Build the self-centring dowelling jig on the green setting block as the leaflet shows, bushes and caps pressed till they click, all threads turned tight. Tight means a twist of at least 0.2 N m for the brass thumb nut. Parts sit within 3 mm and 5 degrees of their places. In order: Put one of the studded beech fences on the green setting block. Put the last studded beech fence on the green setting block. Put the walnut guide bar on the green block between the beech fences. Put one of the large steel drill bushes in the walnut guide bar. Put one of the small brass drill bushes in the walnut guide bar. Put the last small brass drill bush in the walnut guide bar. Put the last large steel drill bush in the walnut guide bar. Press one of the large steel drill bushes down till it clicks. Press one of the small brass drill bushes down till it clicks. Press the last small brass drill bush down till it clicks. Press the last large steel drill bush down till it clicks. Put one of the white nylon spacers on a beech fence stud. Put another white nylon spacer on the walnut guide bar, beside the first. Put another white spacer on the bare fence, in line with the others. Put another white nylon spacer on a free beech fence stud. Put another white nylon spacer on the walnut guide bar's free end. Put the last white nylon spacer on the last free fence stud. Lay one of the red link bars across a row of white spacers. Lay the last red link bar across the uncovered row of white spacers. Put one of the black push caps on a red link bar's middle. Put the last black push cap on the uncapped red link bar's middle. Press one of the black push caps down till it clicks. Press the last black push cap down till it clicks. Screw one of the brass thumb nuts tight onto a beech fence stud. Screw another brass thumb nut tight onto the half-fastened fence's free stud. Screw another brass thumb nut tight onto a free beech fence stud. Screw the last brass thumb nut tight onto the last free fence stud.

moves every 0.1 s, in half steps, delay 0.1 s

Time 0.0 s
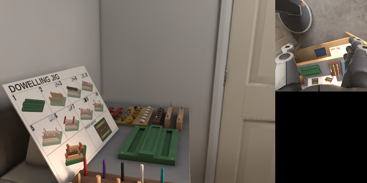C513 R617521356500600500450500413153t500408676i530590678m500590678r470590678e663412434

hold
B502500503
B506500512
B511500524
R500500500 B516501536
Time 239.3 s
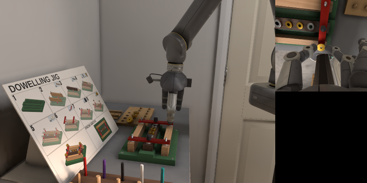C513 R530576466496600501527500596022t500476676i530611667m500521678r470611668e588433431

R500500500496610501500
R500500500496610501500
R500500500497610501500e488538432
R500500500498610499500
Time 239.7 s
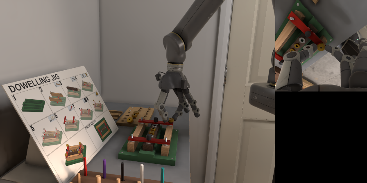C513 R530576467496600500590503543022t500476676i530611667m500521678r470611668e586438420

R501500498496608501500
R500500500497572501500
R500500500500526500500
hold
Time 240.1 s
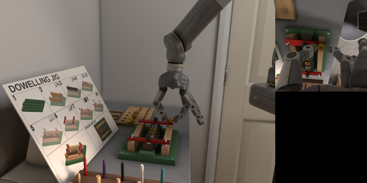C513 R530576466496600501598504480022t500476676i530611667m500521678r470611668e584447406

hold
R502500501500494500500t500501499m500497499
R502500501500482500500t500501500m500499500
R500500500501444498500t500499500m500501500
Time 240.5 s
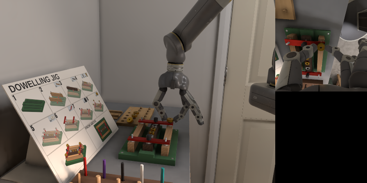C513 R530576466496600501598504483022t500476676i530611667m500521677r470611668e584447406

R500502500503406499500t500498500m500503500
R500500500504392499500t500497500m500504500
R502500501504390499500
R500500500504388499500t500498500m500501500
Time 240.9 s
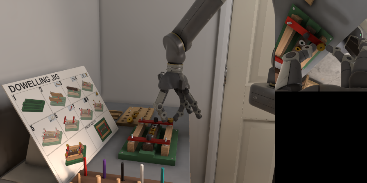C513 R530576466497600501586502550028t500473676i530611667m500524678r470611668e585440416

R500500500503388499500i500504497m500501500r500504497
R500498500503390499500i500509494r500509493
R500498500503390499500i500510492r500511492
R500500500504390499500i500508493r500509493
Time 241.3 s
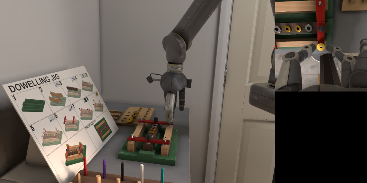C513 R530576466497600501517500598030t500472676i530618663m500525678r470616664e588434429

R500500500504390499500i500504496r500506495
R502500501503390499500i500503497
R500500500503390499500i500506495
R500500500503392499500r500501499
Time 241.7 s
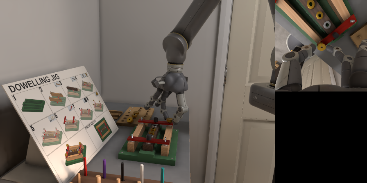C513 R530577466496600501437497577031t500472676i530618662m500526678r470624658e589431439

R500500500504392499500i500504497
R500500500504390499500i500503497
R500500500503390499500
R499500502503390499500
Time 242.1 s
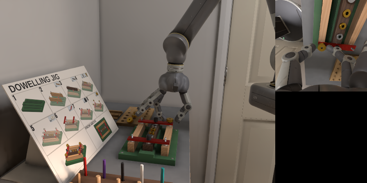C513 R530577466496600501400496503031t500472676i530623658m500526678r470625657e590429446

R499500502504390499500
R500500500504390499500
R503500499503390499500
R502500501503390499500
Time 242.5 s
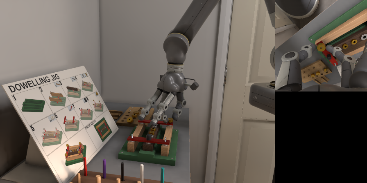C513 R530577466496600501433498426031t500472676i530624657m500526678r470625657e591429453

R499500502504390499500
R500500500504390499500e501500515
R500500500504390499500
R500500500504390499500
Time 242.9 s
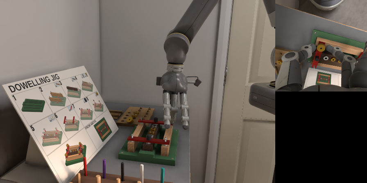C513 R530577466496600501512501401031t500472676i530624657m500526678r470625657e592429458

R500500500504390499500
R500500500503390499500
R500500500503398499500
R500500500503438499500
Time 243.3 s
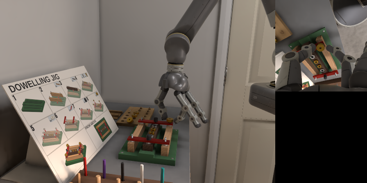C513 R530577466496600500582503444031t500472676i530624657m500526678r470625657e592429463

hold
R498500499500498500500
R500500500
hold
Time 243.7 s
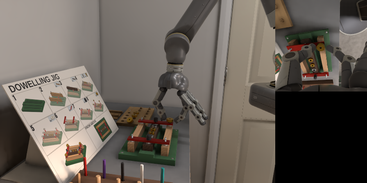C513 R530577466497600501591503460031t500472676i530624657m500526678r470625657e592429465

hold
hold
R500500500500502500500t500505500m500496501
R500500500500504500500
R500500500500506500500t500505500m500495500
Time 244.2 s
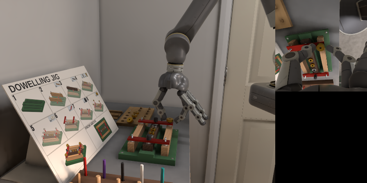C513 R530577466497600501591503459030t500472676i530624657m500525678r470625657e592429464

R500500500500516500500t500502499i500499501m500498499r500499501
R500500500497552501500i500494505m500497498r500494505
R500500500497592501500t500504499i500493506m500494498r500493506
R500500500496608501500i500492506m500495499r500493506
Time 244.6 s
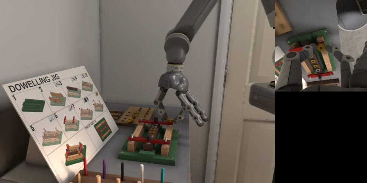C513 R530577466496600501581503441024t500475676i530623658m500522678r470623658e592429463

R500500500496610501500t500504499i500492506r500493505
R502500501496612501500i500493505
R500500500496612501500
R500500500496610501500r500497502
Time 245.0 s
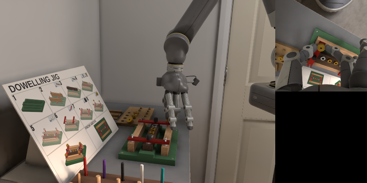C513 R530577466496600500509501400022t500476676i530614666m500521678r470614665e592429459

R500500500496610499500e496502469
R502500501496610499500
R501500498497610501500
R502500501497610501500
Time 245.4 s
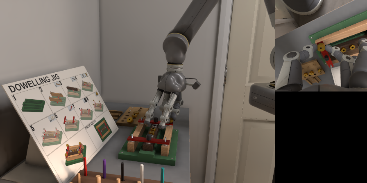C513 R530577466497600500431498428022t500477676i530612667m500522678r470612667e591429453

R502500501496612501500
R500500500496610501500
R500500500497610501500
R500500500497610501500
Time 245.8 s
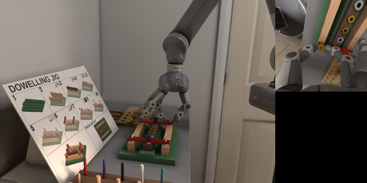C513 R530577466496600500400496505022t500477676i530611667m500522678r470611667e590430447

R500500500496610501500
R500500500496610501500
R500500500496612501500e494510458
R502500501497612501500
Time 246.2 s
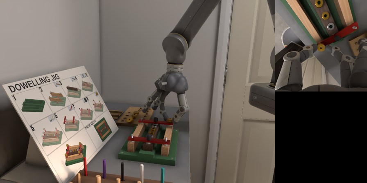C513 R530577466496600500439497579022t500477676i530611667m500522678r470611667e589431441

R502500501497610501500
R500500500496610501500
R500500500496610501500
R500500500497610501500
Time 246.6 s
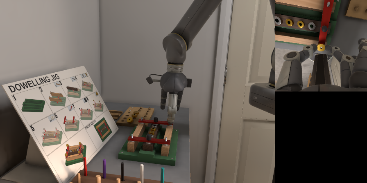C513 R530577467496600500521500598022t500477676i530611667m500522678r470611667e588434431

R501500498497610501500
R501500498496610501500
R500500500496610501500
R500500500496610501500
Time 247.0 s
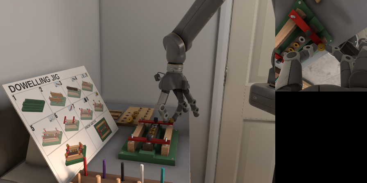C513 R530577466496600501588503548022t500477676i530611667m500522678r470611667e586439419

R500500500497602501500
R500500500498562499500
R500500500500520500500
R500500500500502500500
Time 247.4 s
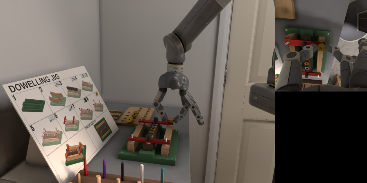C513 R530577466497600501598504480022t500477676i530611667m500522678r470611667e583447407

R502500501
hold
R500500500500498500500t500502500m500496499
R500500500500494500500t500501500m500499500
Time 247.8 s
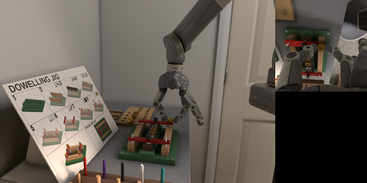C513 R530577466496600501598504479022t500477676i530611667m500522678r470611667e583447407

R500500500500482500500t500499500m500501500
R502500501503444499500t500498500m500503500
R502500501504408499500t500496500m500504500
R500500500503392499500
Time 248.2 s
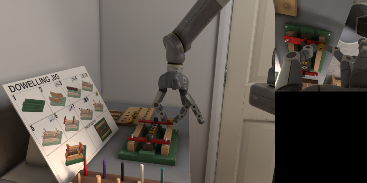C513 R530577466497600501600503501024t500475676i530611667m500523678r470611667e584444410

R500500500503388499500
R500498500504390499500
R500498500504390499500i500505496r500505496
R500500500503390499500i500509493r500509493
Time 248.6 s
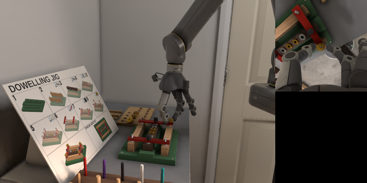C513 R530577467497600501566501575031t500472676i530611667m500526678r470611667e587436424

R500500500503390499500i500510492r500511492
R500500500503390499500i500508494r500508494
R500498500504390499500i500505496r500505496
R500498500504390499500i500503498
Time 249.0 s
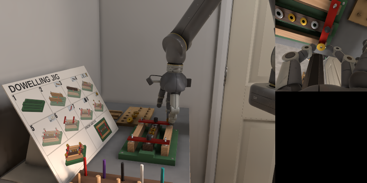C513 R530577466497600501475498597031t500472676i530622659m500526678r470623659e589432437

R500500500503390499500r500503497
R502500501503390499500i500501499
R500500500503390499500
R500500500503390499500r500504496
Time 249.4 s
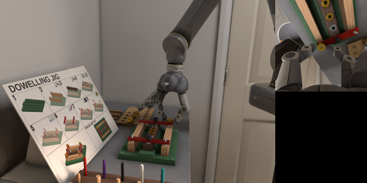C513 R530577466496600501415496553031t500472676i530625657m500526678r470622659e590430443

R500500500504392499500i500503497
R500500500504390499500
R500500500503390499500
R499500502503390499500
